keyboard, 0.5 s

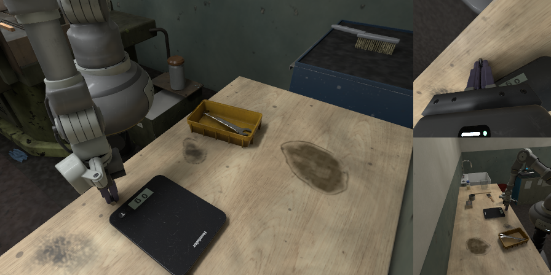R -239 515 389, 0 100 0, 90 0 44, 6. Camera 528, -1 65 76, 100 1 0

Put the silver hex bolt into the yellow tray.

> d24 r75 w30 x6
